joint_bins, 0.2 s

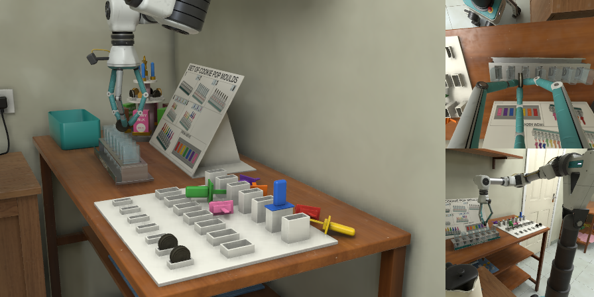R joints 55 56 -59 90 -108 91 -149, 516 -306 141, -2 0 -100, 100 -4 -2, 9, tips 0 -9 199, 11 7 199, -10 6 199. Torso joints 526. Base. Camera -843 -681 419, 97 8 -25, 8 -100 0

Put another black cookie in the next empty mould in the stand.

128 124 127 122 126 126 126 0 128 128 128 128 128 128 128 128 128 128 128 128 128
